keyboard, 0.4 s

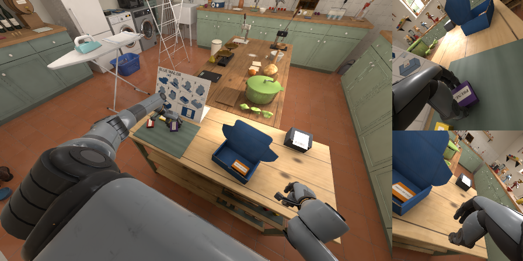R 368 583 116, 1 100 -1, 66 0 75, 33, tips 17 22 124, 26 72 124, 6 72 125, -13 40 67. L -151 693 589, 0 100 -1, -100 0 -10, 50, tips 16 -11 124, 26 -77 124, 6 -77 125, -13 -42 57. Head 28 52. Camera 1502, 0 78 62, 100 0 0

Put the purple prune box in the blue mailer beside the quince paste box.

R> x1 L> d8 r36 s5 q1 x15 thumb 1 0 -1 ring 0 -1 -1
